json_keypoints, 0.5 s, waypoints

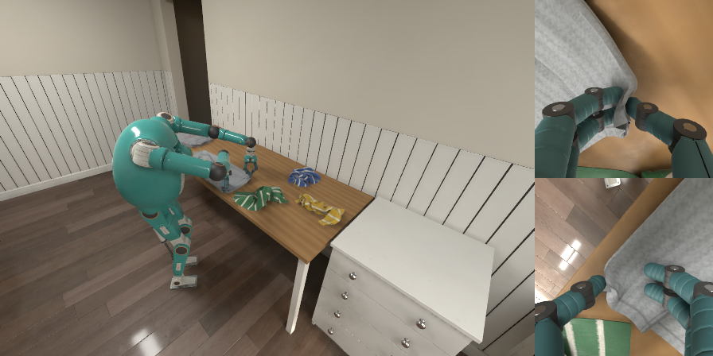R 371 -21 822, -2 -10 -99, 21 97 -10, 38, tips 0 -27 145, 12 28 146, -12 28 146. L 561 111 853, 0 -1 -100, 98 -21 0, 0, tips 0 8 143, 12 -8 144, -12 -8 144. Base. Camera 346 -1262 1666, 21 83 -52, 98 -21 5
{"right": {"points": [373.3, -8.7, 941.4, 364.9, -49.0, 825.0, 377.1, 7.4, 819.1], "thumb": [0.0, -26.9, 144.8], "index": [11.5, 28.0, 145.8], "middle": [-11.5, 28.4, 145.6]}, "left": {"points": [561.0, 111.2, 973.1, 570.5, 108.5, 853.1, 550.9, 112.6, 853.1], "thumb": [0.0, 7.8, 142.9], "index": [11.5, -8.2, 144.2], "middle": [-11.5, -7.7, 144.1]}, "base": [0.0, 0.0, 0.000]}

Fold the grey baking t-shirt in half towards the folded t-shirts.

{"right": {"points": [373.7, -9.7, 935.6, 367.4, -39.6, 818.3, 374.6, -6.1, 814.4], "thumb": [0.0, -15.1, 144.1], "index": [11.5, 15.1, 145.1], "middle": [-11.5, 17.6, 145.5]}, "left": {"points": [561.2, 111.2, 973.1, 570.8, 108.5, 853.1, 551.2, 112.6, 853.1], "thumb": [0.0, -16.2, 127.9], "index": [11.5, 9.9, 135.4], "middle": [-11.5, 10.0, 135.0]}, "base": [0.2, 0.1, 0.000]}
